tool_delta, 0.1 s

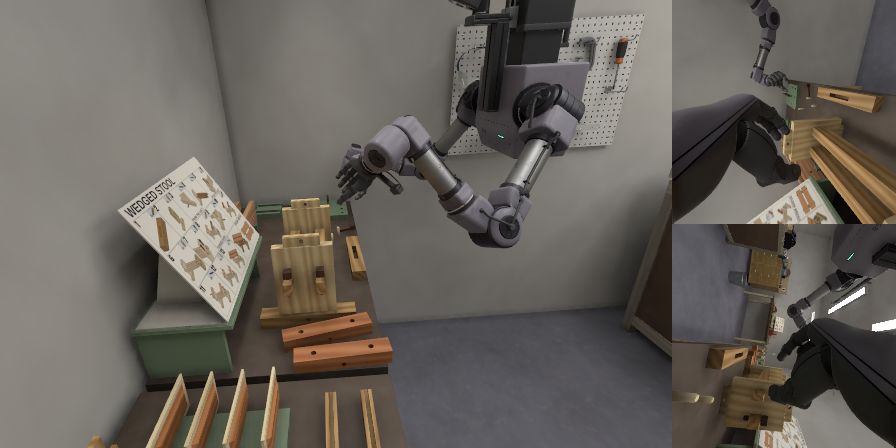R 34 458 1297, -47 39 -79, 77 -25 -59, 22, tips 15 21 124, 23 73 126, 5 43 74, -11 40 66, -27 38 60. L 7 309 879, -68 70 23, -32 0 -95, 46, tips 15 -16 124, 23 -77 125, 5 -77 125, -14 -78 122, -35 -78 109. Base. Camera 1416, -2 40 91, 100 5 0

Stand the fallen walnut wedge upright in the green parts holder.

R524488495515501509501t500500500i500500500m500501499r500500500l500500500 L500500500500500500499t500500500i500500500m500500500r500500500l500501500 B500500500
